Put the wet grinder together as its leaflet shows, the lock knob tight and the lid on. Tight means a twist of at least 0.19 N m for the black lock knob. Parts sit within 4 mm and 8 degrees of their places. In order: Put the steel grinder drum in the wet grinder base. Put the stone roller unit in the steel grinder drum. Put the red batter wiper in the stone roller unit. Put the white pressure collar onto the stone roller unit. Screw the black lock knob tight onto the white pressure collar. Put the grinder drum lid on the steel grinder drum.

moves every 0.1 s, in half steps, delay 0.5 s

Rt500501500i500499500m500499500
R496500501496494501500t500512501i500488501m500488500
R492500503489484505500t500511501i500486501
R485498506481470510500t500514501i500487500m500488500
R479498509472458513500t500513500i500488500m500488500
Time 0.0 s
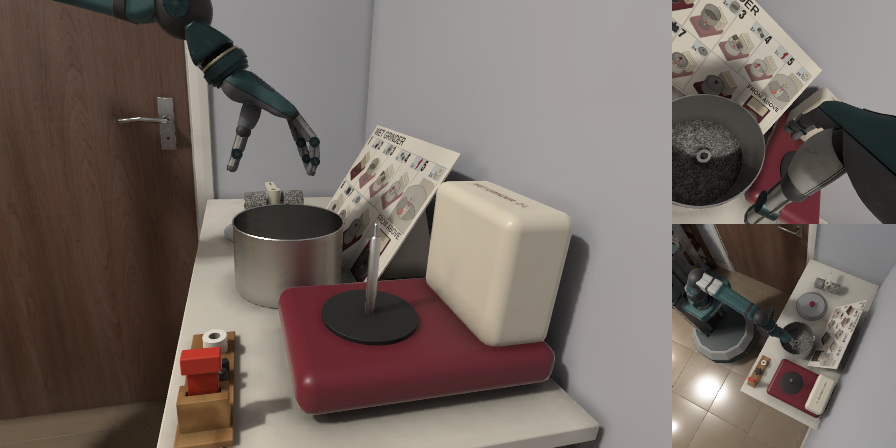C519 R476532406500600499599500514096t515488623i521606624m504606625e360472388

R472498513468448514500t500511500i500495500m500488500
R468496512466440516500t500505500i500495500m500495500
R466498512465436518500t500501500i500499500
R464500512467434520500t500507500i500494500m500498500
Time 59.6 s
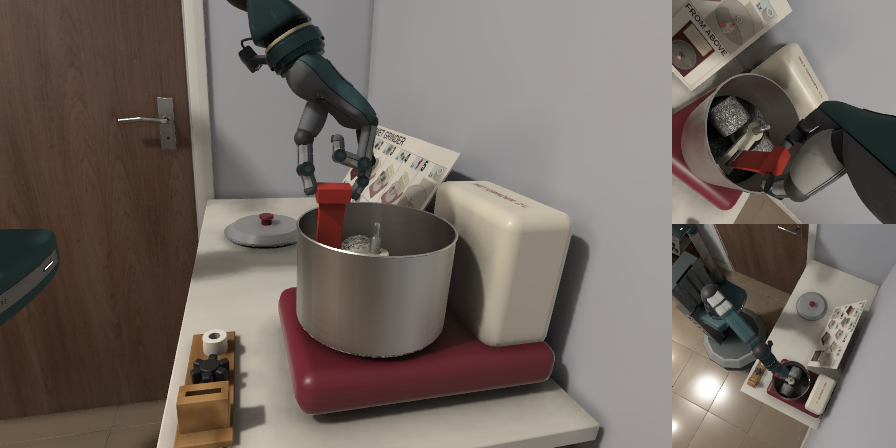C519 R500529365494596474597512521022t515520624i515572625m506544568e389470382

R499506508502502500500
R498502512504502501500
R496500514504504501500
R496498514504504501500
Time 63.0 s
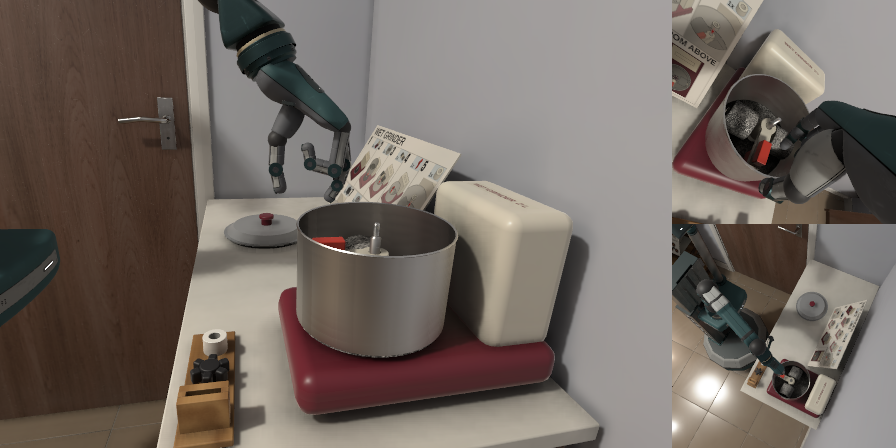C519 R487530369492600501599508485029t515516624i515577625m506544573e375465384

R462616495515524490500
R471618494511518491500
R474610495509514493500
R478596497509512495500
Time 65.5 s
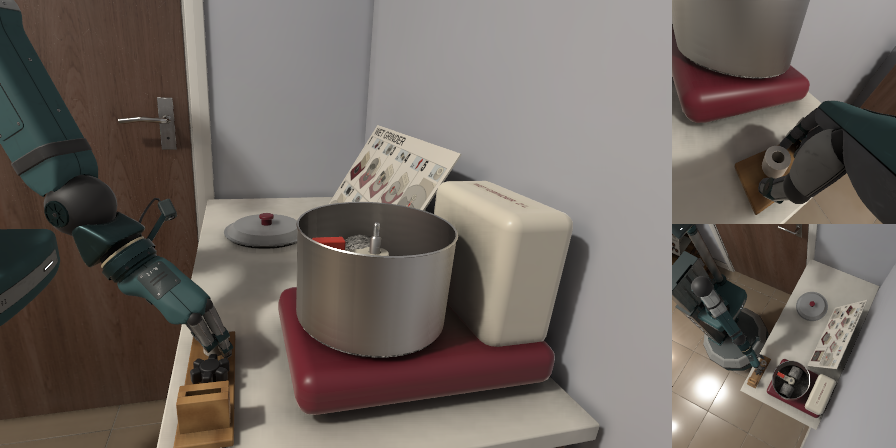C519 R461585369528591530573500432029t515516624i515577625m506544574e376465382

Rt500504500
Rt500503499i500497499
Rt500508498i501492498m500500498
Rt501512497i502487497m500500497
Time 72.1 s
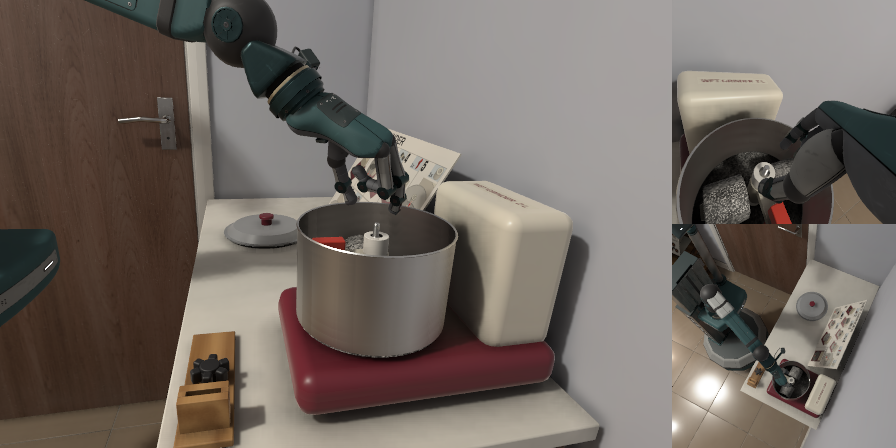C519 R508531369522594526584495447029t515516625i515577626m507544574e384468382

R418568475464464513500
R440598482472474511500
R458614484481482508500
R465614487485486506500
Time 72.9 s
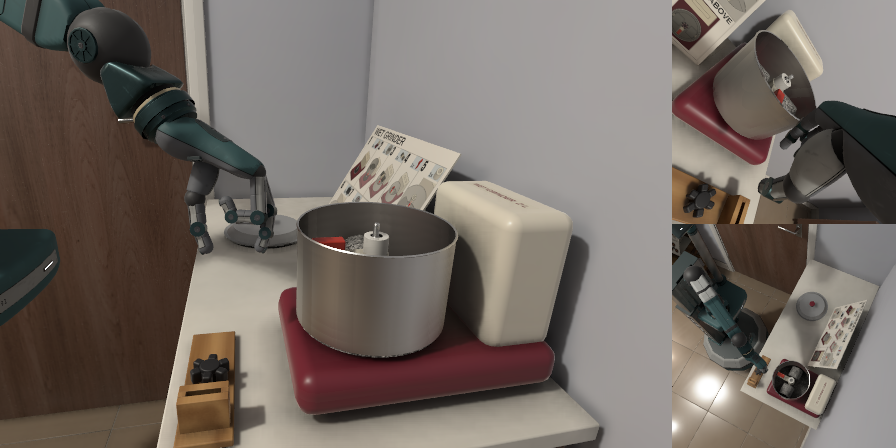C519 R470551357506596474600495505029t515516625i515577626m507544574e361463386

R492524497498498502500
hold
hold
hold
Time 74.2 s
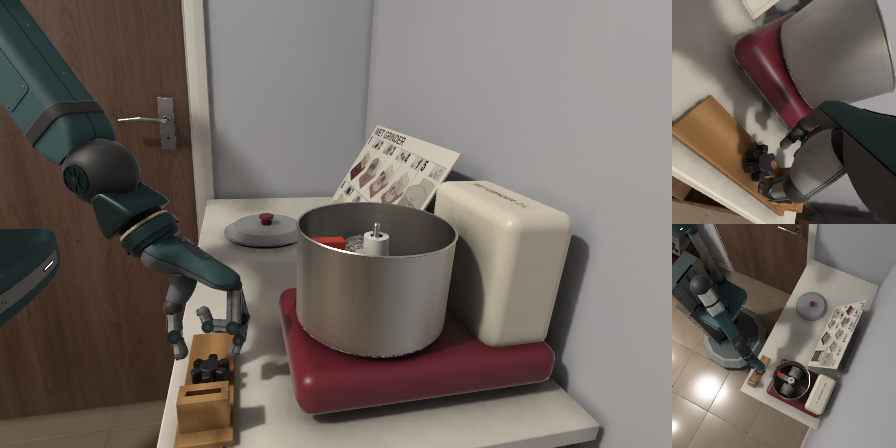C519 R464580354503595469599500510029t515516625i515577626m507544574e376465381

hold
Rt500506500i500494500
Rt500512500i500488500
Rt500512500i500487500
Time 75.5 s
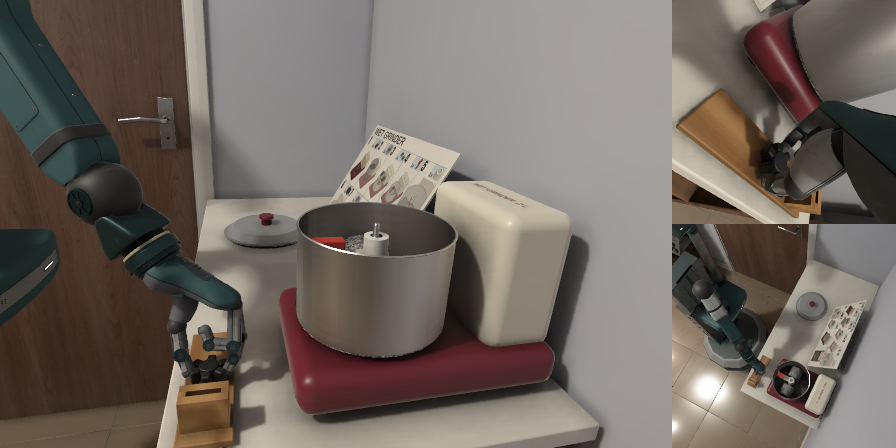C519 R464584354503595470600500510018t515523624i515569625m507544572e379466380

R500480500t501514497m500500497
R502460500
R506434503i501485496m500500497
R513414506500498500500
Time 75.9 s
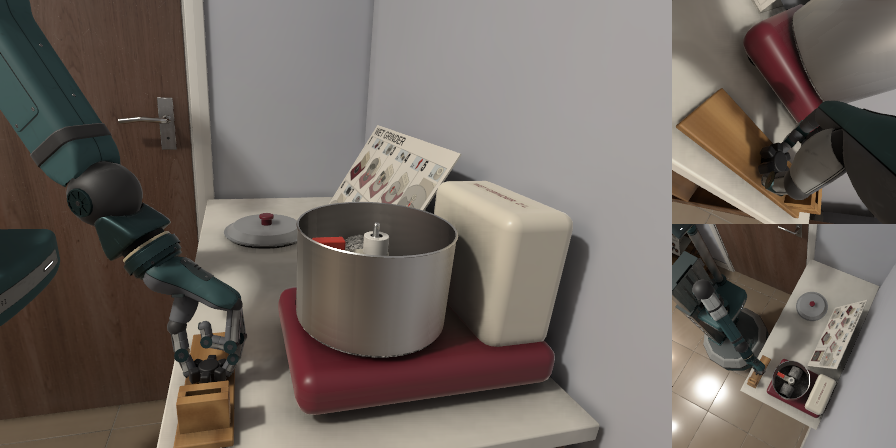C519 R464584354503595470600500510017t515524624i515569625m507544568e379466380

R523400509500496500500
R533392510500496500500m500501499
R539388513500496500500
R542388516500494500500
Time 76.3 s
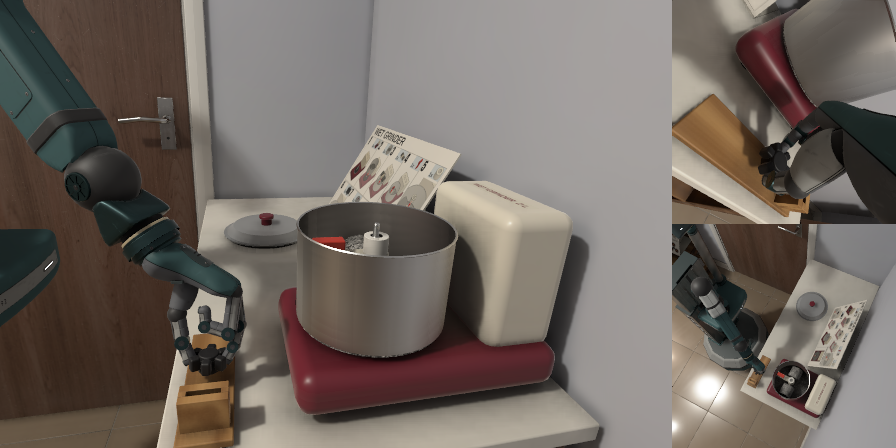C519 R465576355503595470600500510017t515524624i516568626m507544565e373465382

R550392519500494500500
R562404522500492500500
R581430529500490500500
R600458537500488500500
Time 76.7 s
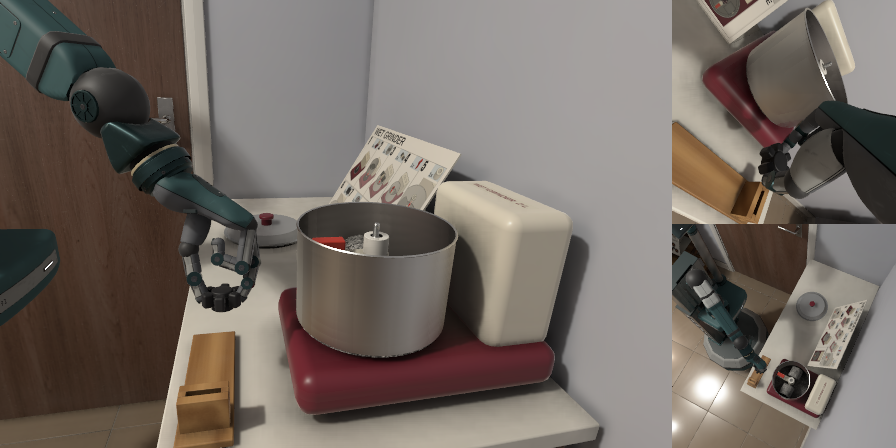C519 R471553357504595470599500513017t515524624i515568625m507545563e364463385

R610482540500488500500
R608498540500490498500
R596508537500492498500
R579514530500494498500
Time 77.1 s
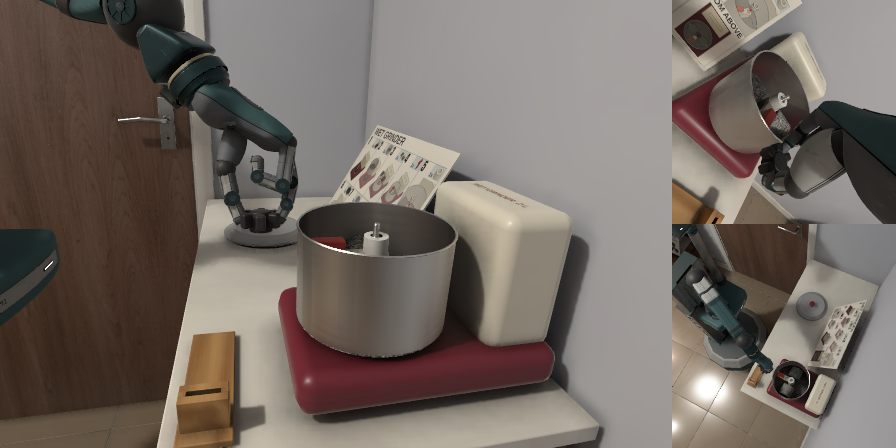C519 R484533361506595470598500519017t515524624i515568625m507545563e369464385

R550520521500496498500
R523524511
R507514505
R502506502
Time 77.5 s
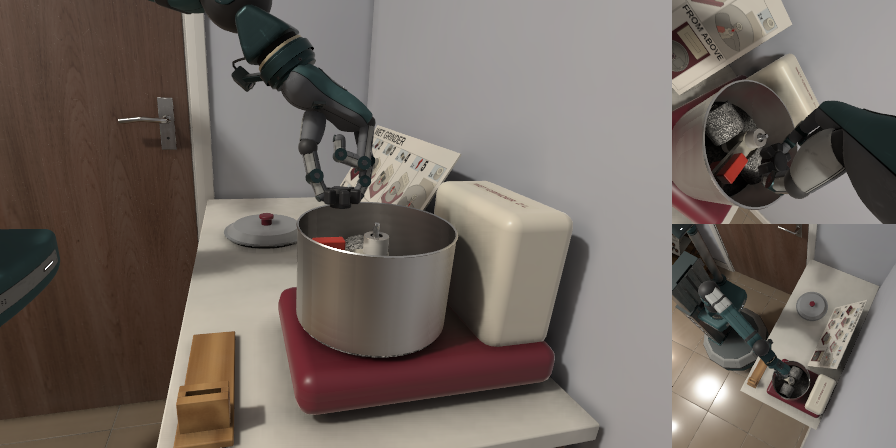C519 R507531369507595471596501526017t515524624i515568625m507545563e389470383

hold
hold
R500500500502502500500
R500500500504506501500
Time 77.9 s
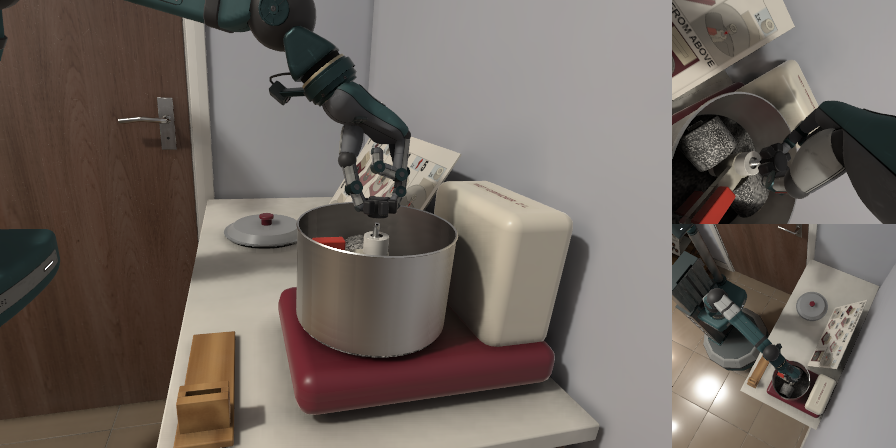C519 R514535372508595471596500528017t515524624i515568625m507545563e396473384

R500500500506508501500
R500498500506508501500
R502498498506508503500
R500500498506508503500
hold
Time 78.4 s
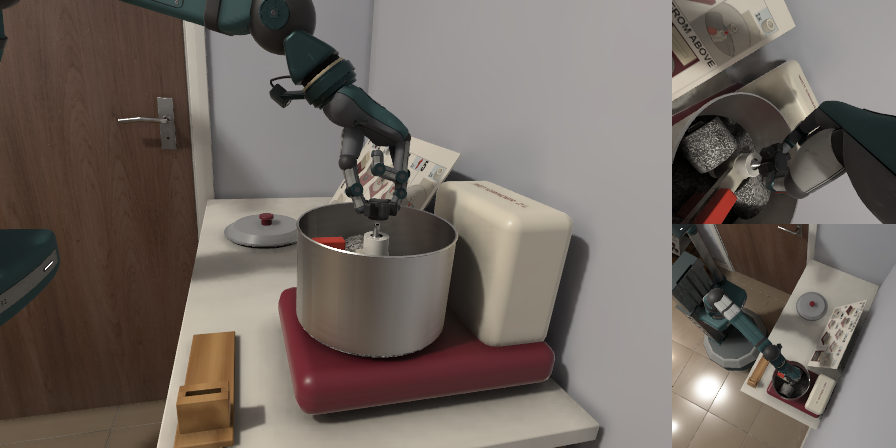C519 R514535372508596472596500527017t515524624i515568625m507545563e396473384

hold
hold
hold
R500506502498498500500
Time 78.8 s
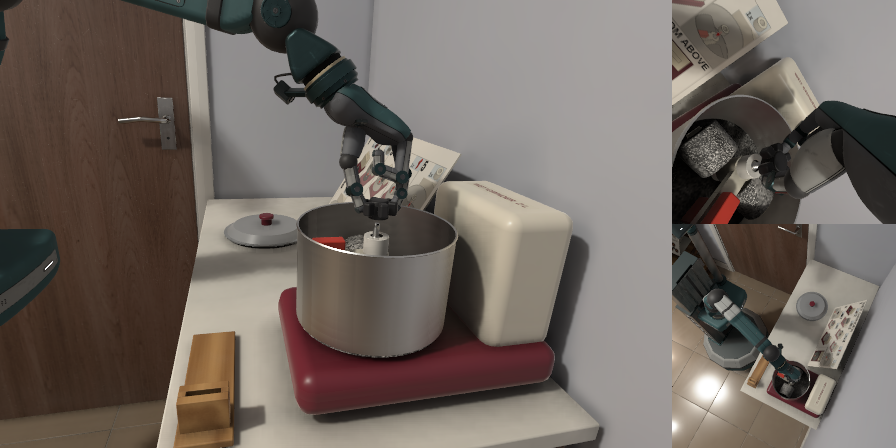C519 R514535372505597476598500521017t515524624i515568625m507545563e397474383

R502512502
R502516502498498500500
R500518500
R498520500
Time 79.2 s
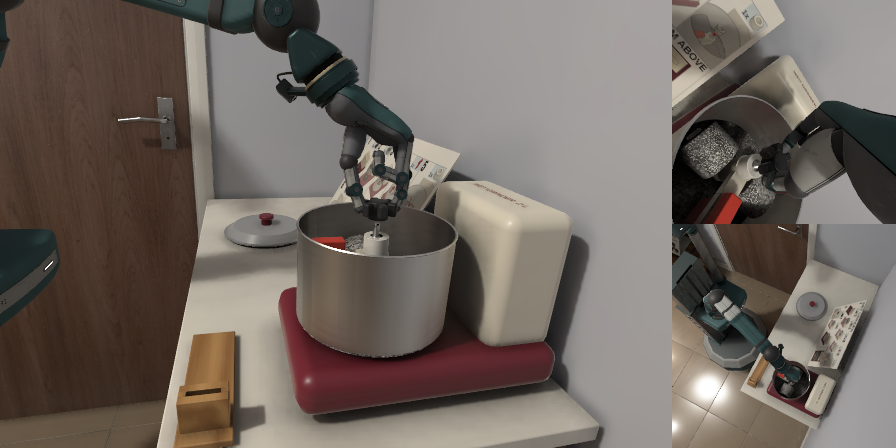C519 R514535372505597477598500520017t515524624i515568625m507545563e397474383

R500524500
hold
R500522498
hold
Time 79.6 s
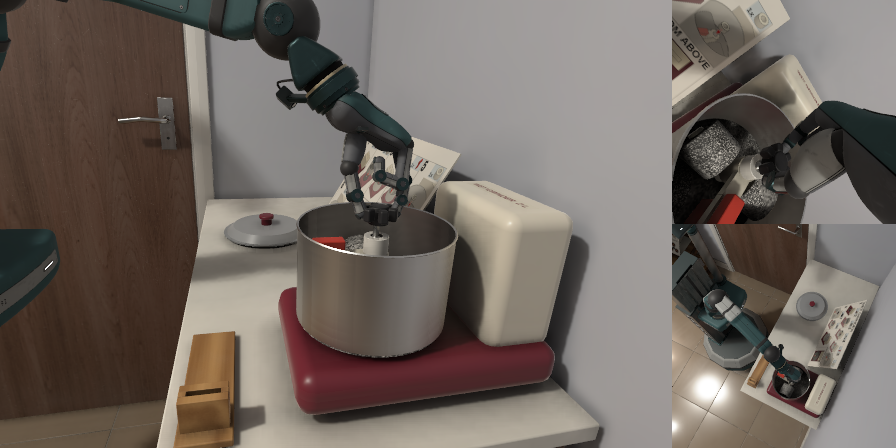C519 R514537372506597476598500522017t515525624i515568625m507545563e397474383

hold
R500512500
R498504500
R500490498
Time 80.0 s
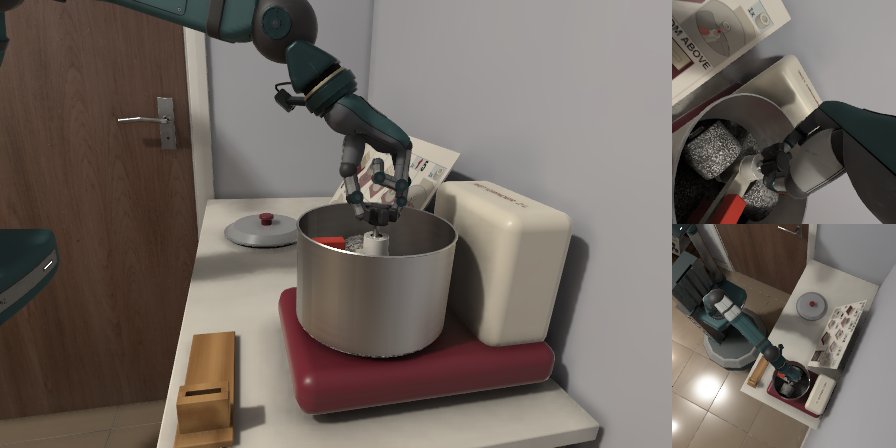C519 R514537372506597476598499522016t514525624i515568625m507545563e397474383

R498478500
R500486500
hold
hold
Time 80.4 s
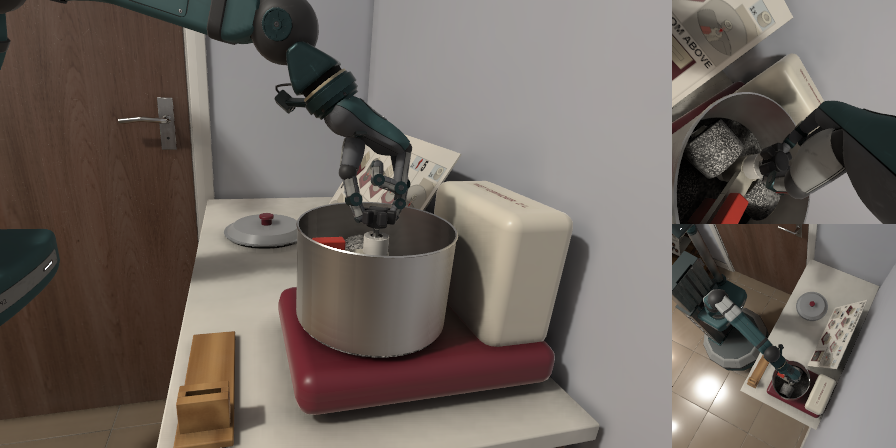C519 R514539372505597476598500522016t515525624i515567625m507545563e397474383

hold
R500506500
R500512500
R500514500t500514497
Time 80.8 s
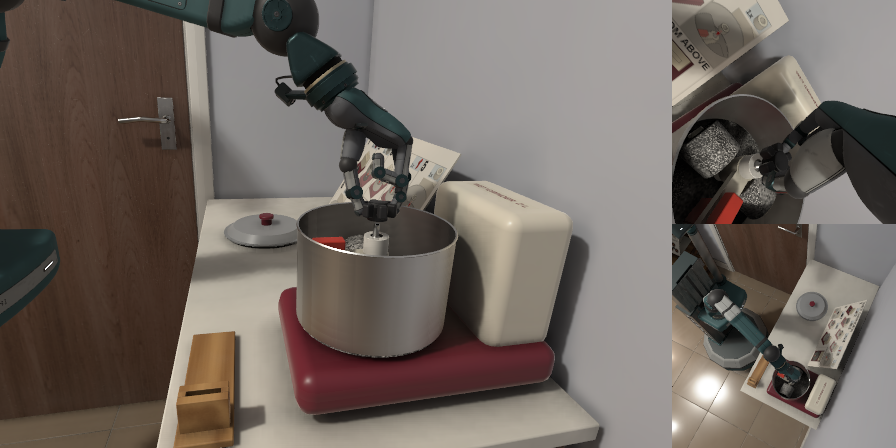C519 R514536372505597476598500522016t515525624i515567625m507545563e396474383

R500514500
R500514500
R500512500
R500508498
hold
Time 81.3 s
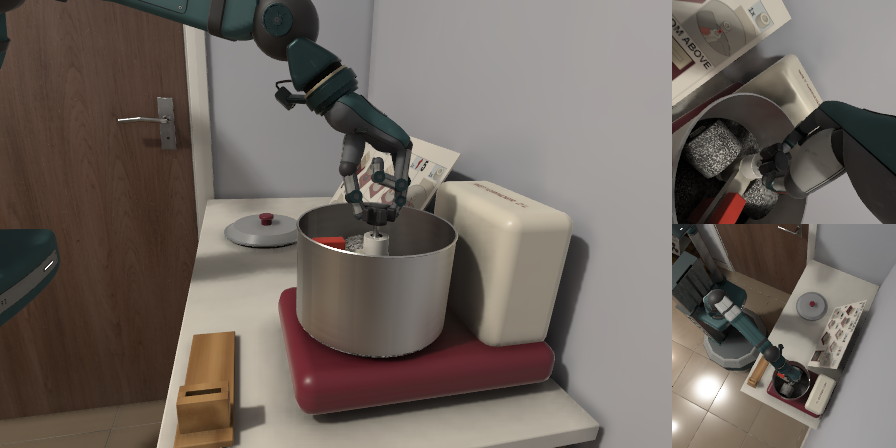C519 R514538372505597476598500522016t515525624i515567625m507545563e397474383

hold
hold
R496504499t500507499i501493499
R494504497t501500500i500499500
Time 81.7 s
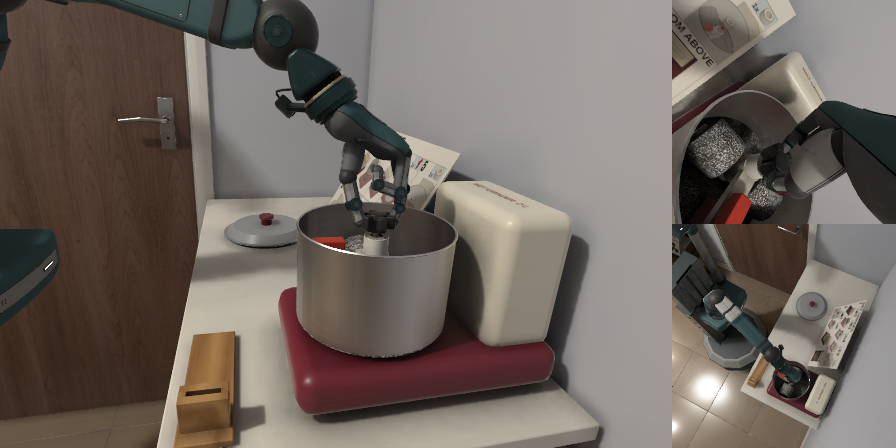C519 R514540372506597476598500522016t515525624i515567625m507545563e397474383

R492504497t500497500i500502500
R490504497t500495500i500503500
R490504497t500489500i500509500m500499503
R491504493502502500500i501509500m500500506
R488504480506512501500i502508500m500500506
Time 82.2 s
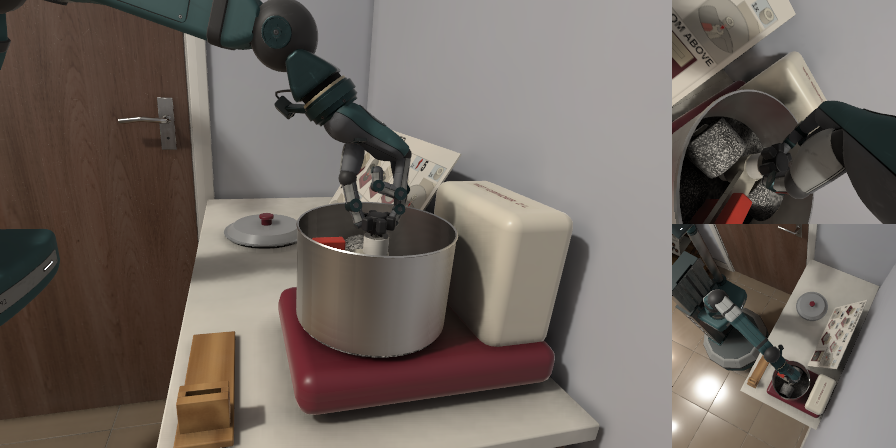C519 R514540372506597476598499522017t514525625i515568625m507545563e397474383

R484500468510520499500t501498500i502505499m499500506
R474502466512522498500m499499505
R463502477512522498500i499498500m500499504
R456500494512520498500i499494500
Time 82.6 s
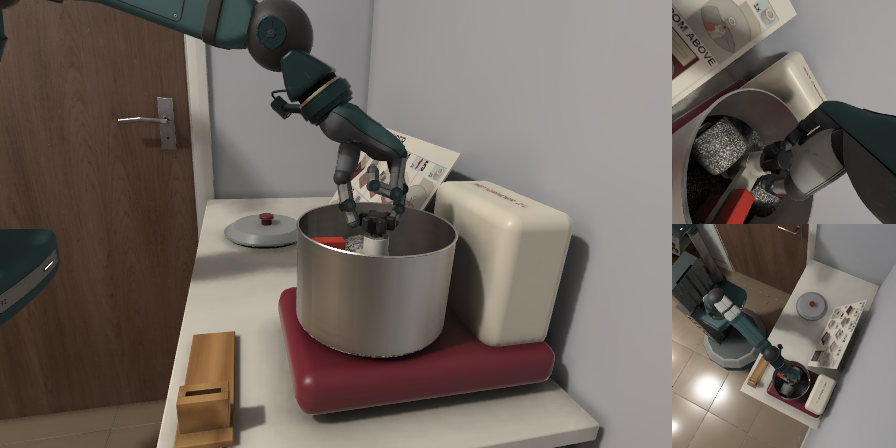C519 R512540372506597476598500521028t515517625i514577626m507544565e395473383

R456500512512516498500t500501500i500489501m500500501
R466500532512512500500i502485501
R480500548512508500500i504482501
R504502561512504500500i505482500
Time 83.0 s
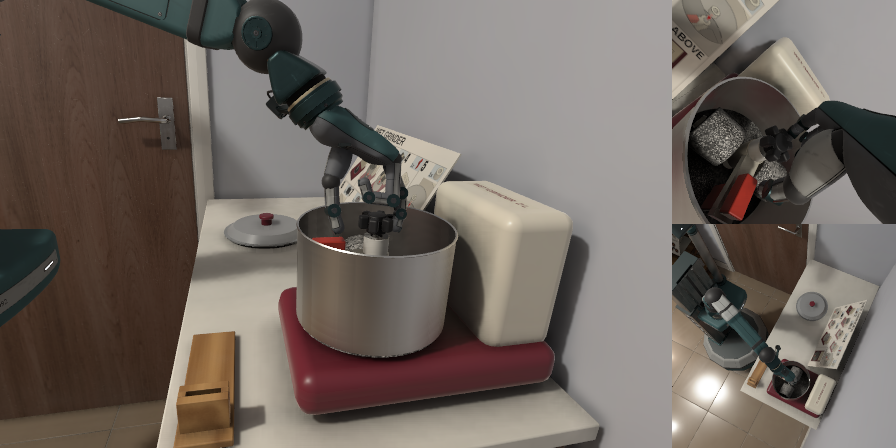C519 R508541367504598483600497508037t515514625i516589625m506543572e391471382

R525504560510504499500i504489499
R540506535508502501500
R545504512i501503501
R543506492500500502500i500508502
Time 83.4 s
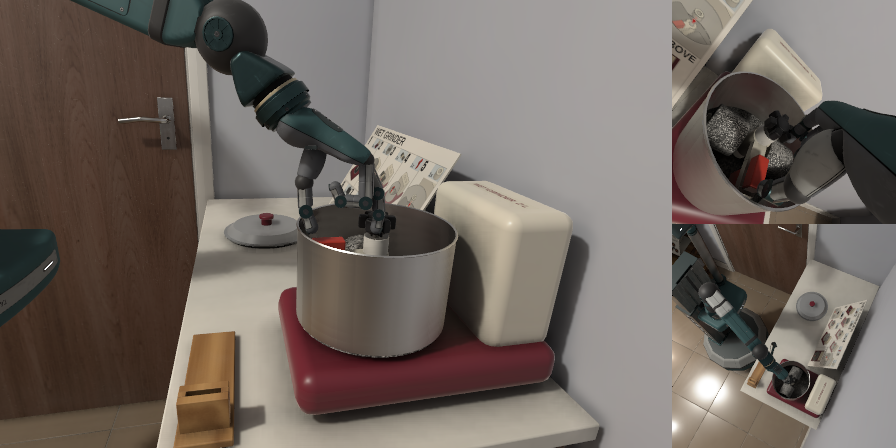C519 R501540368505600493600495494036t515514625i512587625m506543574e384468383

R536506472500504500500i499514503
R518506452500508500500i499519503
R500508437500510502500i498520502
R478504453500508502500i498509500
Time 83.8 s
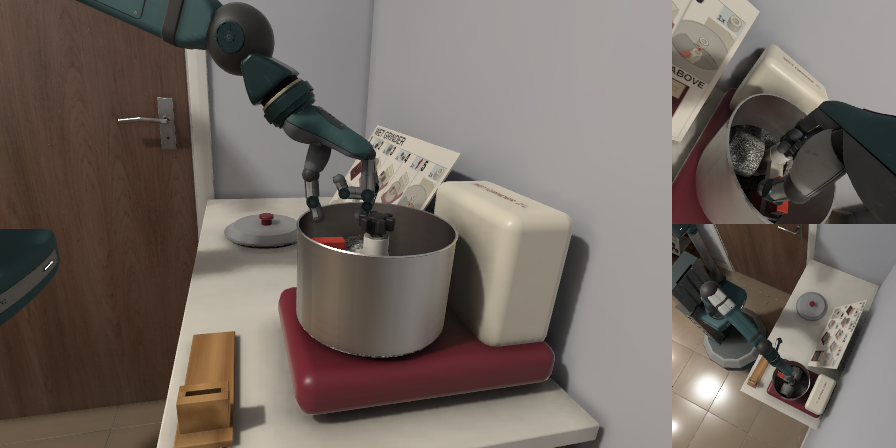C519 R506540378506600500599494491024t515515625i517565623m506543574e389470384

R463500475500506500500i498504499
R458500497500502500500i497500499
R458500513500498500500i497496499
R468498530500494500500i498491500
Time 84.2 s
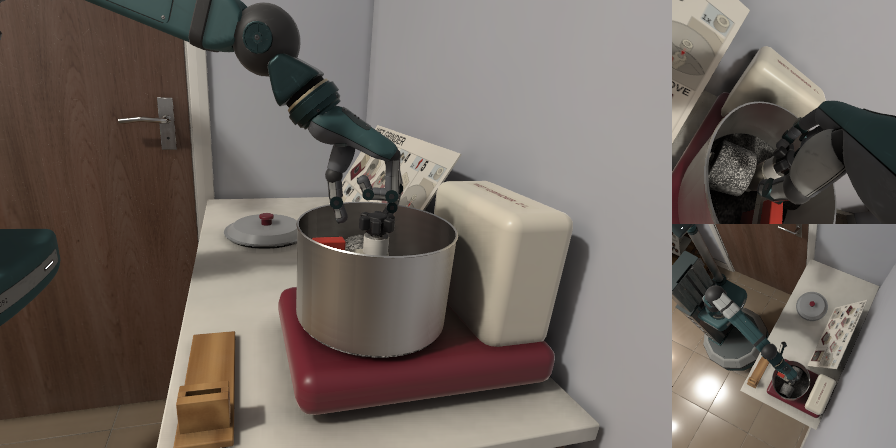C519 R511541372506600499599494488032t515515625i518580626m506543574e393472382

R482498544500492502500i501486501
R505498555500488502500i503483501
R524500564498486500500i504482500
R543504556i503490499
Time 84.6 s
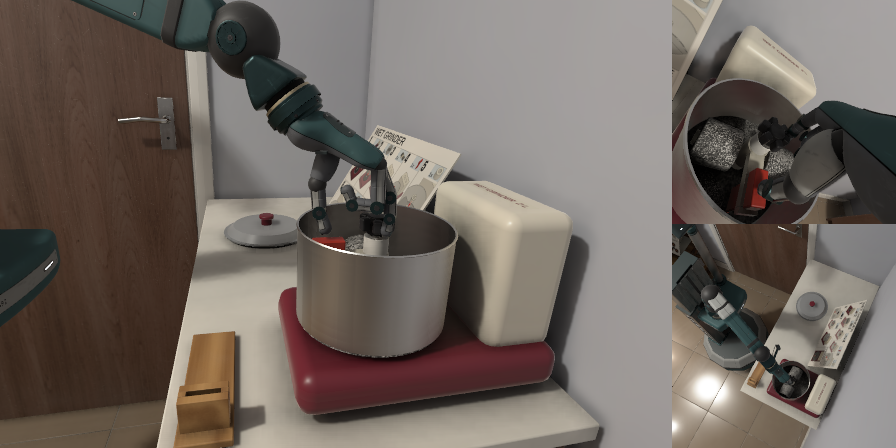C519 R504541368506600500599494484038t515515625i514592625m506543574e386469383

R551506525i502502501
R545504492500498502500i500507502
R538506473500504502500i499514502
R522506452500508502500i498520503
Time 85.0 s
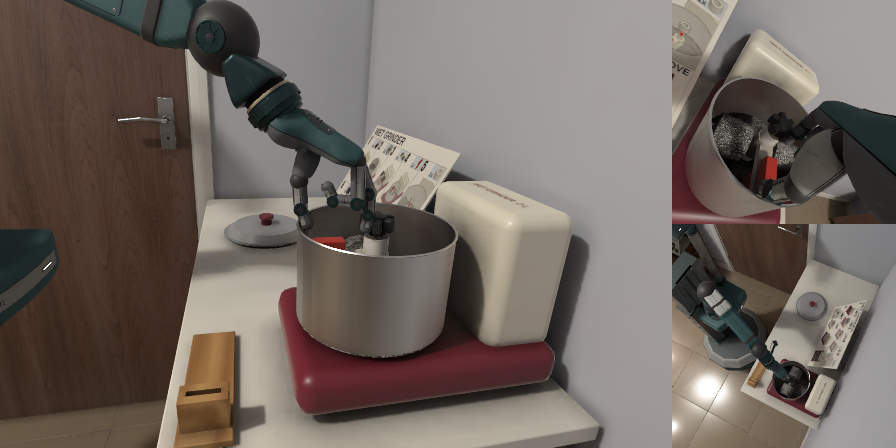C519 R501541372506600500599494487030t515514625i514575625m506543574e385468384

R502506436500510500500i498525503
R479508445500508502500i497513500
R463500475500506500500i497506499
R458498499500502500500i497501499
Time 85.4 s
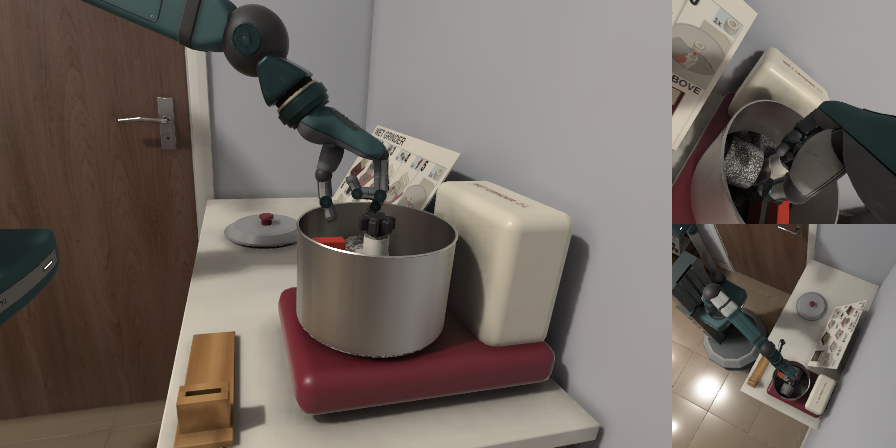C519 R509540378506600500599494491022t515515625i518560623m506543574e392471384

R458500511500498500500i497496499
R470498528500494502500i498492500
R484498544500492502500i501488501
R505500553500490500500i503486501
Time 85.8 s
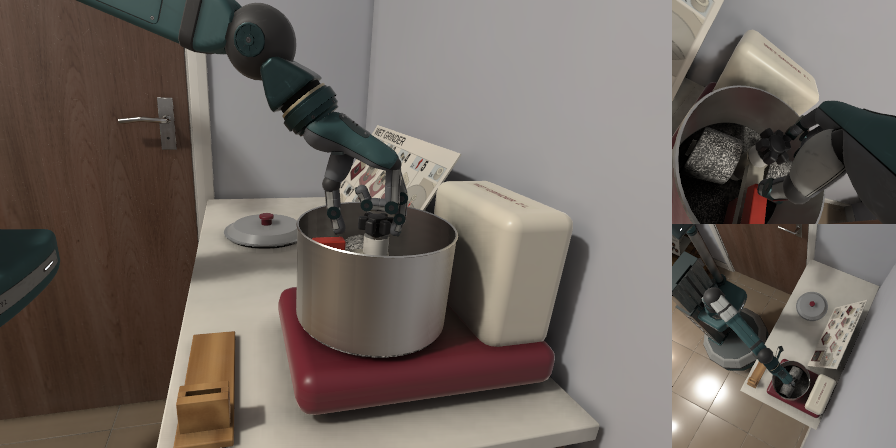C519 R508541368505600499599494485036t515515625i517587626m506543574e390470382

R524500562498488500500i503486500
R544504550498488502500i502494500
R552506521i501503501
R543506492500500502500i501508501
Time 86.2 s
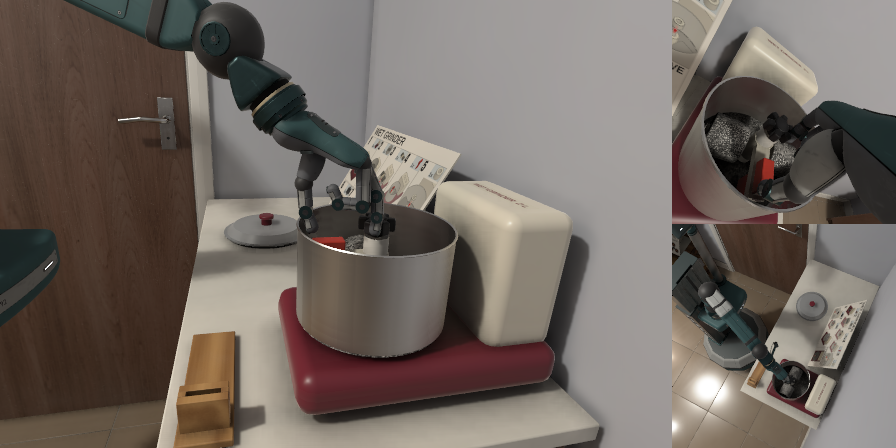C519 R501541369505600500599495485038t515514625i511591624m506543574e384468383

R536506474500504502500i499515502
R524506469i498520502
R512506471500504500500i496521501
R502504486i497511499
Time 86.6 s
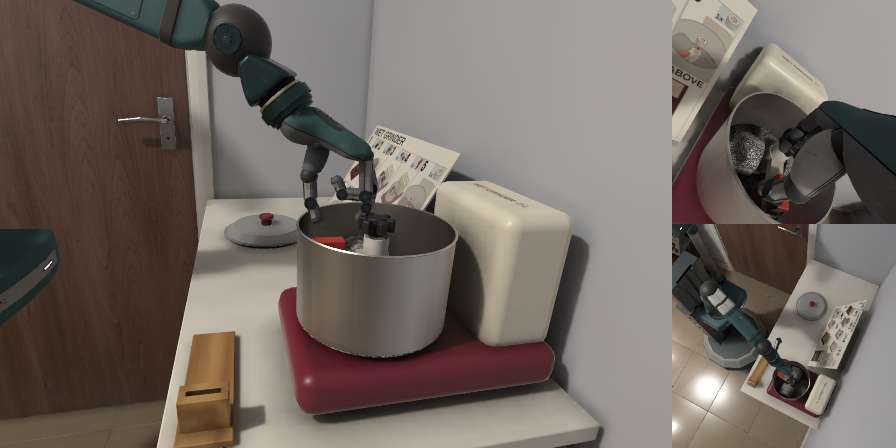C519 R505541378506600500599494491025t515515625i516567624m506543574e389470384

R500498500
R502500502500500500500i498503500
Ri499499500
R499500494i500495500
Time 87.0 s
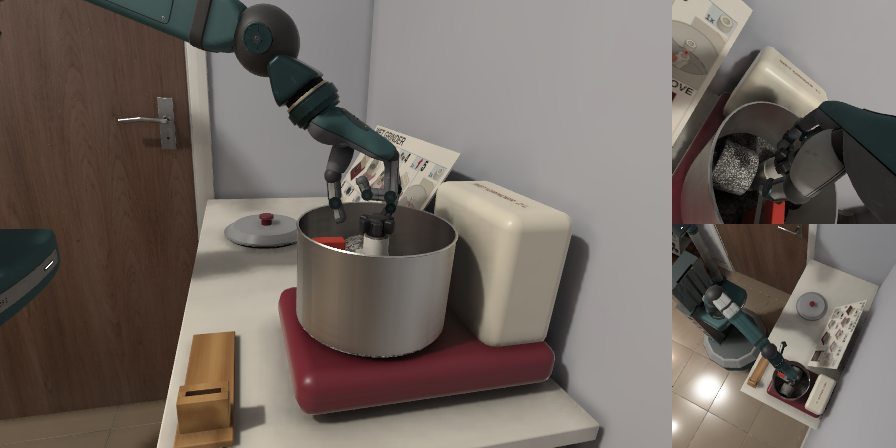C519 R511541374505600499599495489031t515515625i517579626m506543574e393472383

R497500477500504500500i501493500
R488500468500506500500i501493501
R474498468500506500500i501493501
R464500479i500493500
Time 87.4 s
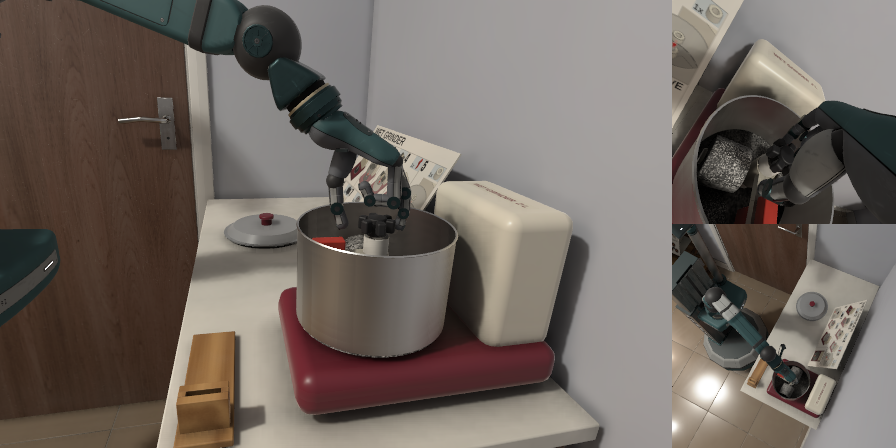C519 R511541374506600500599494489036t515515625i514587625m506543574e393472383

R460500495496498501500i500492500
R460500511494490503500i501491499
R468500526490484503500i502489500
R483502538488476502500i503488499
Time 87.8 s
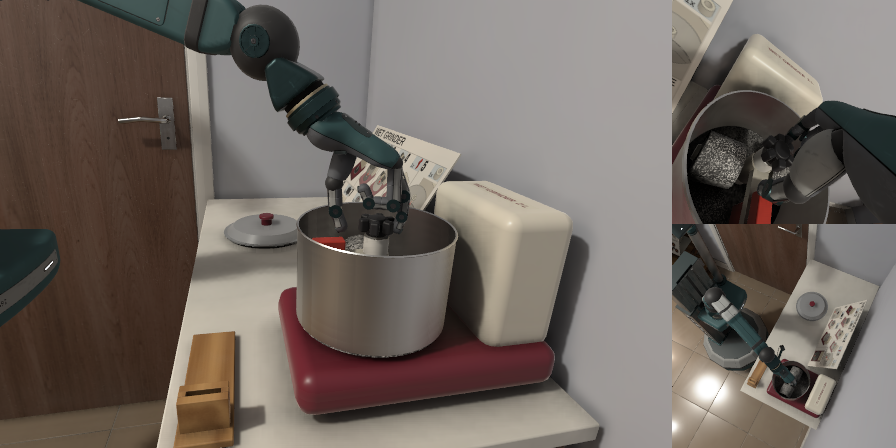C519 R510541369506600499599494486034t515514625i515583626m506543574e391471382

R503502543483472504500i503492500
R518502535483472504500
R529502526483474504500i502502501
R534504515486478502500i501507501
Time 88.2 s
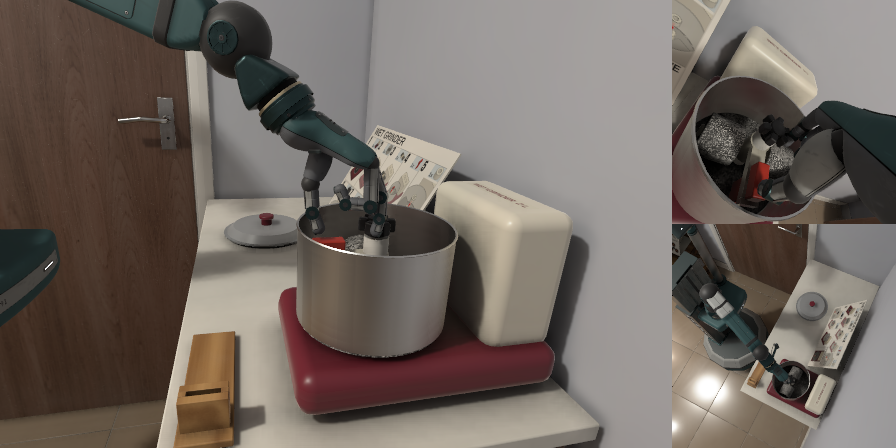C519 R502541368506600496599494489033t515515625i513583625m506543574e385468383

R536504503488484500500i500512501
R534504490492492501500i499517502
R529504478i499520502
R520506468500504500500i497518501
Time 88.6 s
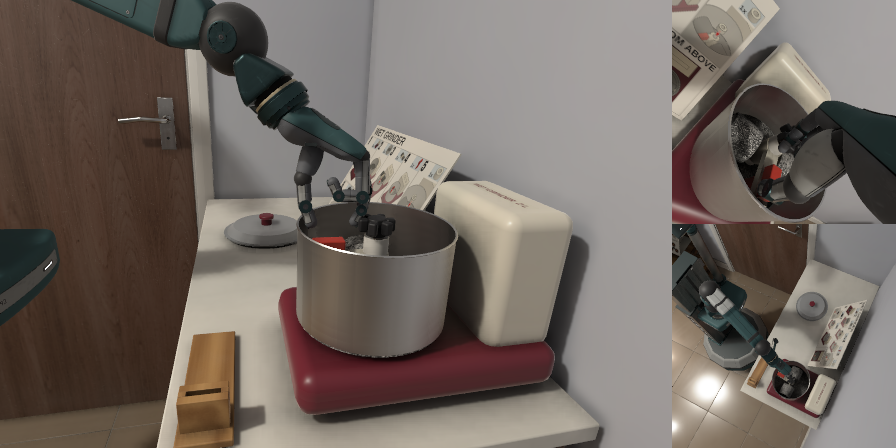C519 R502541375506599486600496508026t515515625i516567624m506543574e387469384

R512504469500506500500i496511500
R506500472i496506499
R504500470500504500500i497503499
R502500472
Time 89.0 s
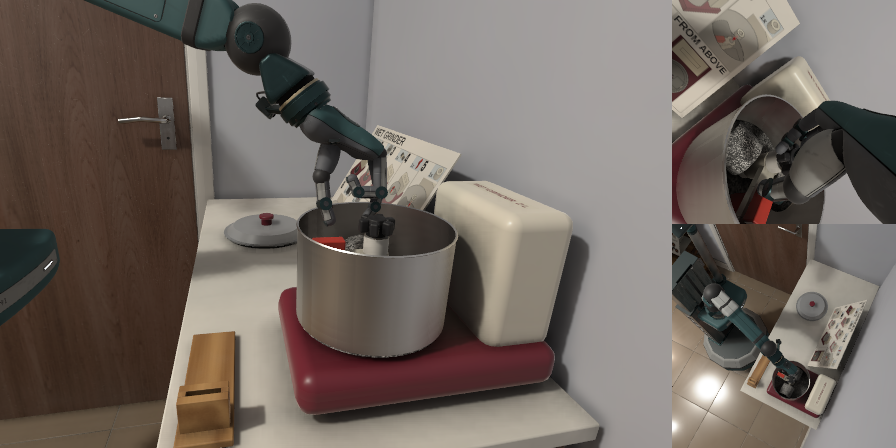C519 R509541376507598479598497519029t515515625i518573625m506543574e392471384

R501500476i496501500
R501500478500504500500i494499500
R501500478i494498500
Ri493497500
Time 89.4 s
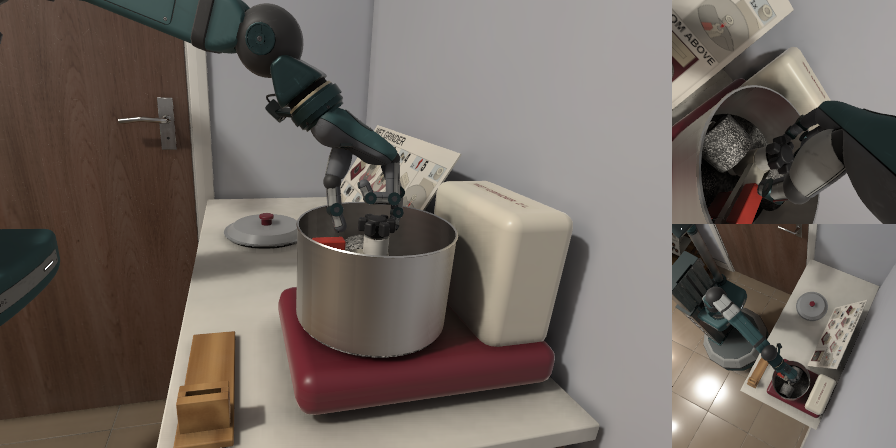C519 R511541371506597478599498517034t515515625i518584626m506543574e394472383

Ri493496500
Ri493495499
R501500480i494494499
R500500482i494493499
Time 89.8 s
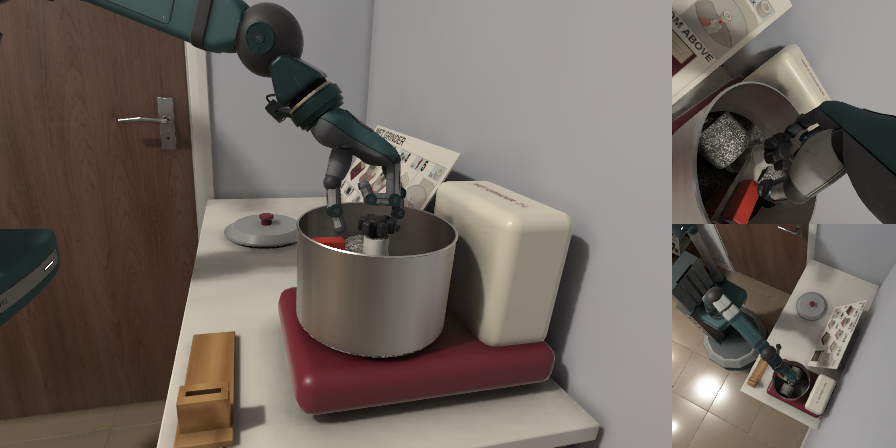C519 R510541371505597478599498516035t515514625i519585626m506543574e394472383

R505496493500502498500i493493499
R507484507500498498500i494492499
R503452508502500498500
R492424515504502499500i497495499
